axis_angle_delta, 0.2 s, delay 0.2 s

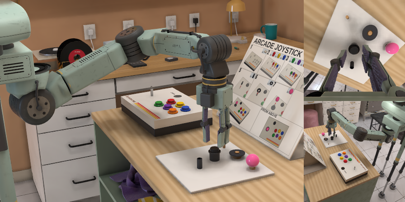R 638 -345 76, 0 0 -100, 47 -89 0, 39. Base. Camera -41 -1439 602, 39 87 -31, 90 -43 -5

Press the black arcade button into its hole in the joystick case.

position: 0.0 0.1 -1.9; rotation: 0.02 -1.00 0.00 0.4; gripper: 3.4
